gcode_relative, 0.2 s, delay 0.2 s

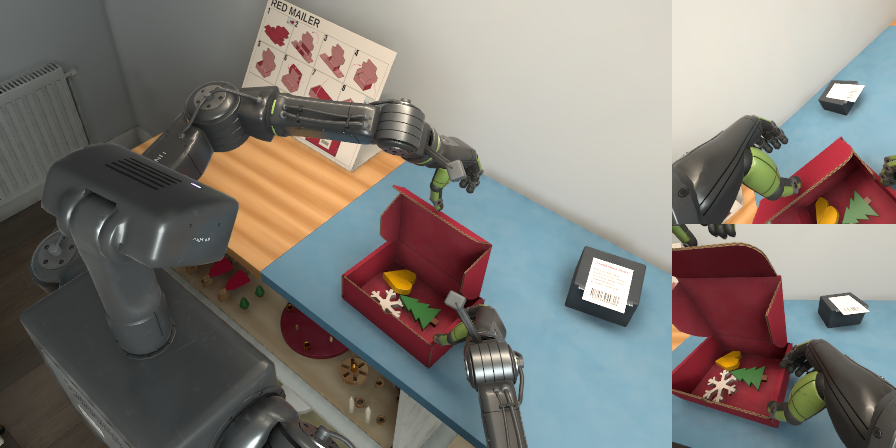R 486 -157 949, 4 64 -77, 99 -11 -4, 53, tips 15 13 124, 21 81 125, 4 81 126, -12 82 121, -28 83 109. L 593 -53 1135, 9 -4 -100, -98 19 -9, 53, tips 15 -13 124, 21 -81 125, 4 -81 125, -13 -81 121, -27 -83 109. Base. Camera -141 -454 1893, 51 47 -72, 68 -74 0

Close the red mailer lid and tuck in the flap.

T1 G91 G1 X-1.1 Y-0.3 Z-1.5 A0.0 B0.0 C0.0 S52.7
T1 M100 (thumb) 0.0 1.4 0.0
T2 G91 G1 X-21.5 Y1.9 Z-13.5 A0.2 B0.8 C1.5 S53.0
